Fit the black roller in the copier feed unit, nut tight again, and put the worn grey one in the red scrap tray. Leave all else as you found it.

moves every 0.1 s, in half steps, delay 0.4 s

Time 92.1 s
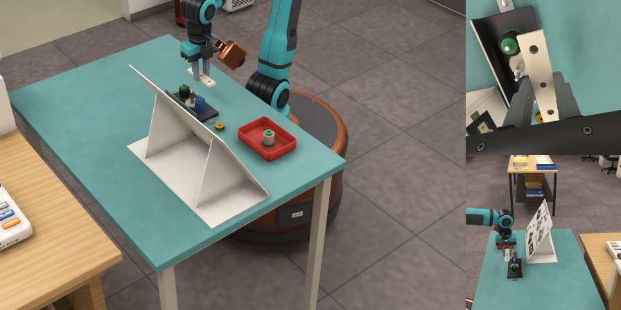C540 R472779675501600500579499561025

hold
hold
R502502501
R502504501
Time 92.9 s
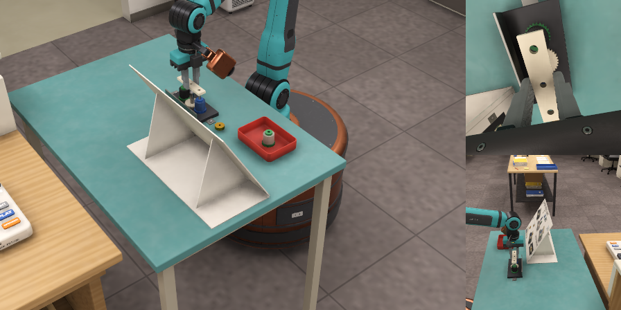C540 R466782670500600500579500561025

R501508503
R502510501
R502510501
R500510500
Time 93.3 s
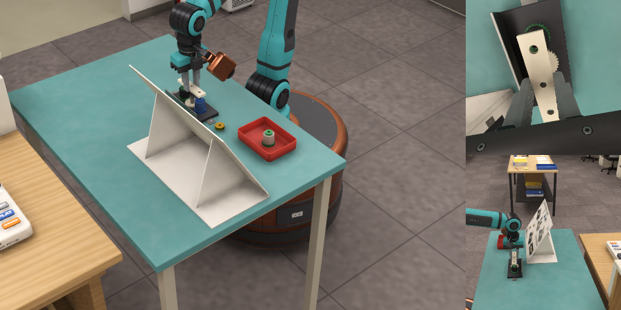C540 R466784670500600500579500561025

R500510500
R500510500
R500508500
hold
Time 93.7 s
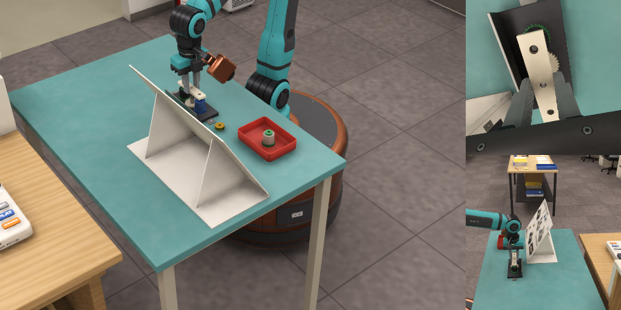C540 R466787670500600500579500561025

hold
R500500500499500502515
hold
hold
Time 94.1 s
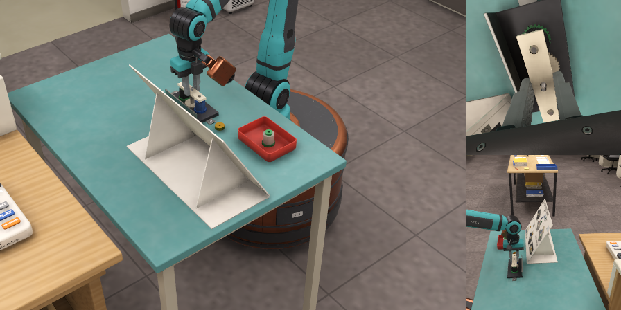C540 R466789670500600500579500561025

hold
hold
hold
hold
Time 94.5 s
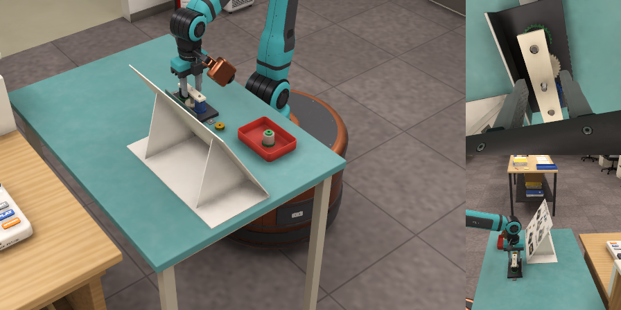C540 R466789670500600500579500561040

hold
R501496503
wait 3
R502482501
R503466502500498500500
R507446497500488500500
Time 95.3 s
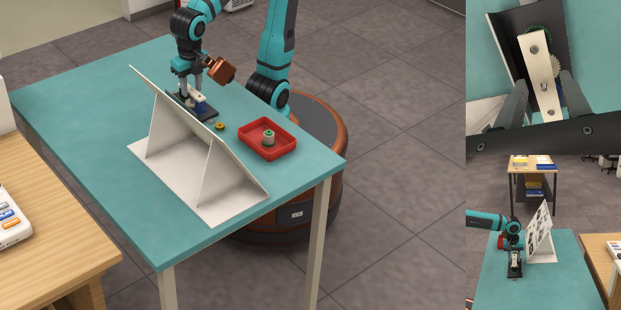C540 R466789670500600500579500561040

R512440489500476500503
R528450466500466500500
R544470445500462500503
R558490428500458500500
R563500422500458500500
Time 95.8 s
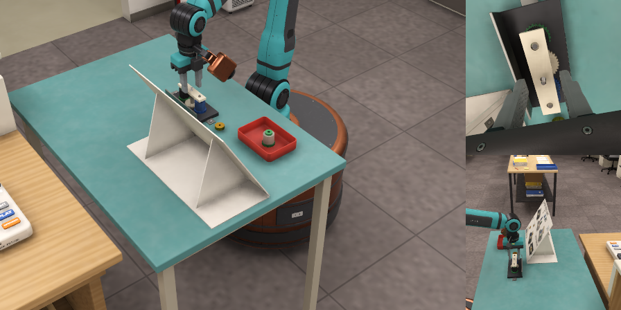C540 R466785670500600500579500562040

R564504420500458500500
R562508423501458498503
R555522433499458497500
R546538447499458497500
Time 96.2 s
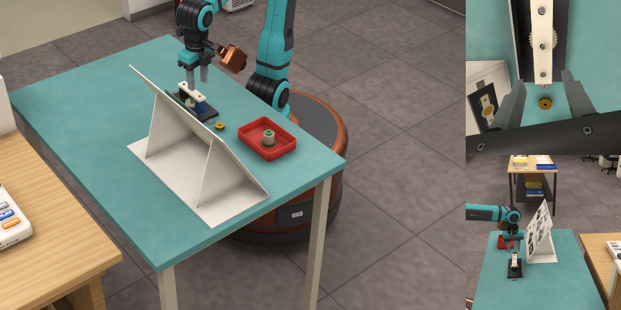C540 R471778664499600500565501576045

R532552464498460499500
R520558477498464499500
R510552490498472499500
R504538498500482500503
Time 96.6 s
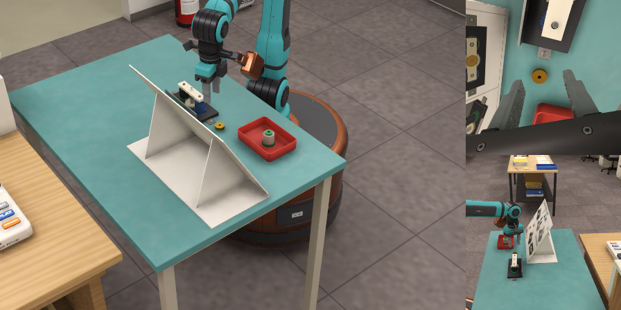C540 R483779649499600501540500592048

R502522501500490500500
hold
hold
hold
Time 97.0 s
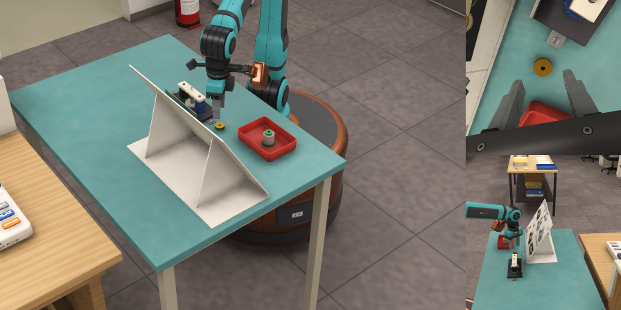C540 R488789643500600500518500598048

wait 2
R500512500500500500495
R500528500500500500491
R500542500
R502544501
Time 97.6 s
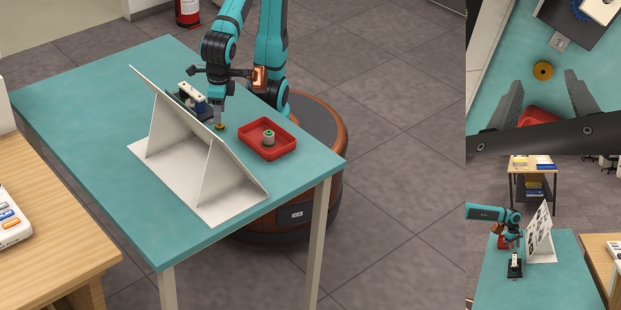C540 R488792643500600500514500599051

R502538501
R502528501
R502516501
hold
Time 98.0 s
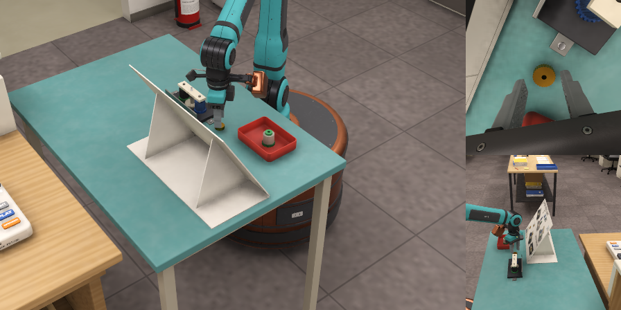C540 R488797643500600500514500599042

hold
R501498503500500500480
hold
hold
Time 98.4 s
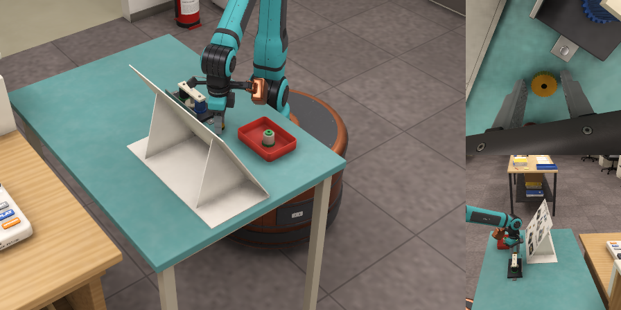C540 R488802643500600500514500599042

hold
hold
hold
R500482500498500499490
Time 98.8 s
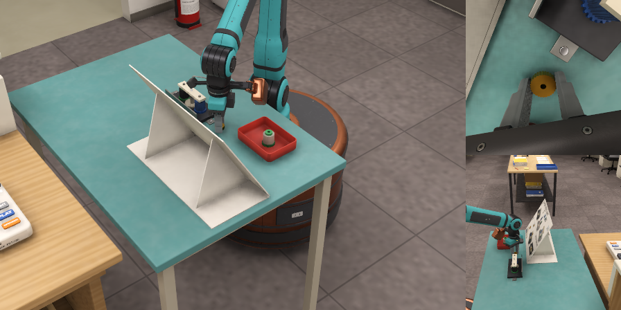C540 R488802643500600500514500599029

R500464500500498500500
R501436503499486502500
R499416504499474502500
R497402508500464500500
R490404515500460500500
R477422530500460500500
R465444549500460500500
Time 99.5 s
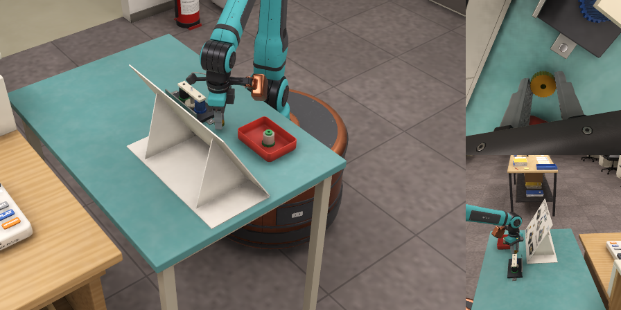C540 R488797643500600500512500599029

R449468567502458501500
R439486579502458501500
R432496589502458501500
R431502591501460503500
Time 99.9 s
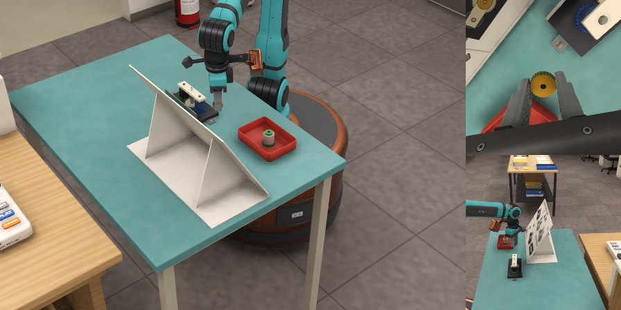C540 R486781645500600499488501599029

R438508581501464503500
R451514566501468503500
R468520544502476501500
R483520525502482501500
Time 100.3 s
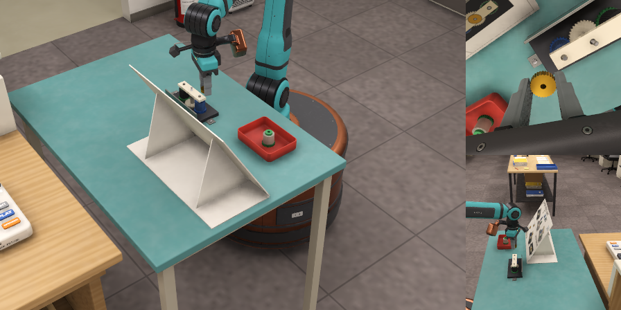C540 R476777658501600499463501593029

R493514510
hold
hold
hold
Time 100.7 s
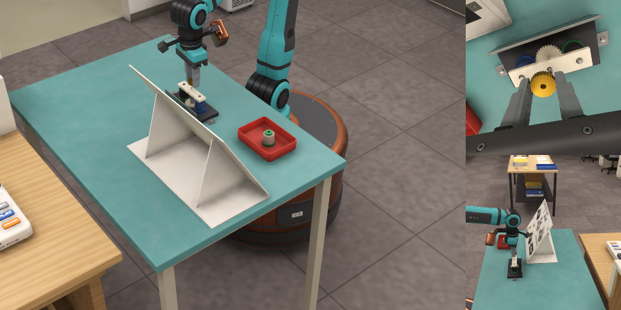C540 R468779669501600499446501584029

hold
R502502501
R503506502
R503510502
R502510501
R499510502
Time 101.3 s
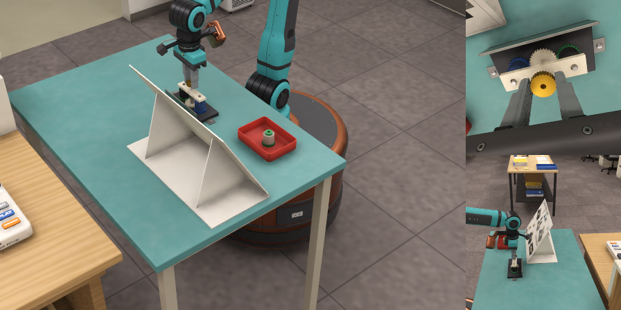C540 R466782671500600500441500581029

R499510502
R501506503
R502502501
hold
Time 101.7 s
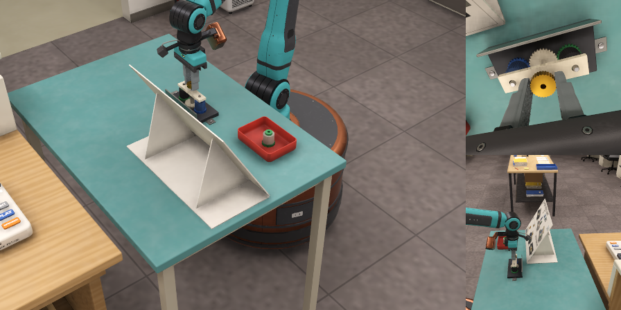C540 R466783671500600500441500581029

hold
R502500501500546500500
R502500501500592500500
R502500501500628500500
R502500501500636500500
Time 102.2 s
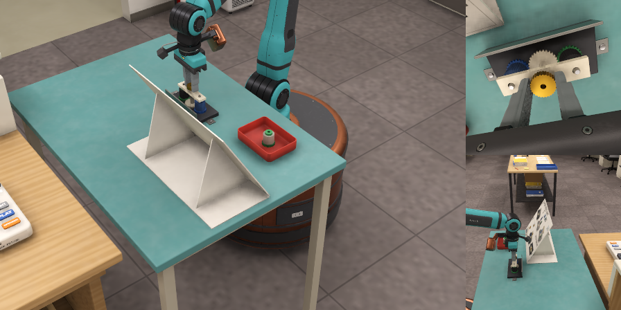C540 R466785671500600500441500581029

R502500501500636500500
R502500501500636500500
R502500501500636500500
R502500501498636499500
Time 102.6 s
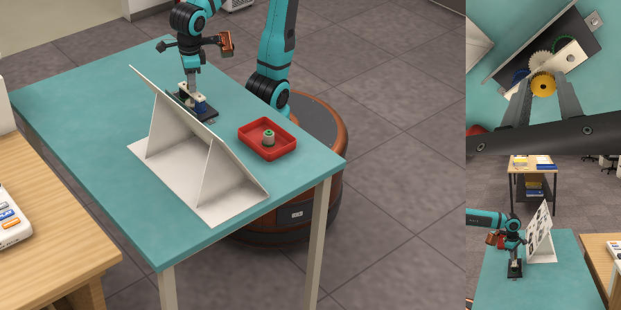C540 R466785671500600500491500600029

R502500501498636499500
R502500501498636499500
R502500501500636500500
R502500501498636499500
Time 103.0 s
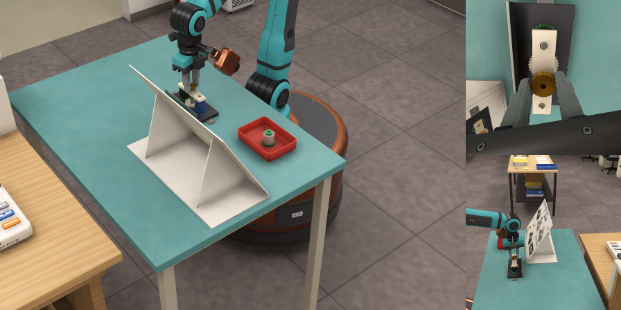C540 R466785671500600500568500573029

R502500501498636499500
R502500501498636499500
R503500502500636500500
R503500502500636500500
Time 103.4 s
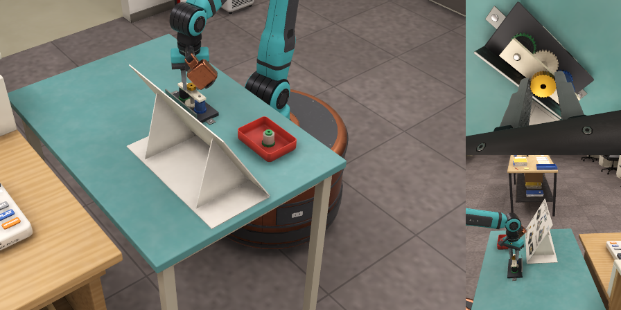C540 R466785671500600500600500498029

R503500502500636500500
R503500502498636499500
R503500502498636499500
R503500502498636499500
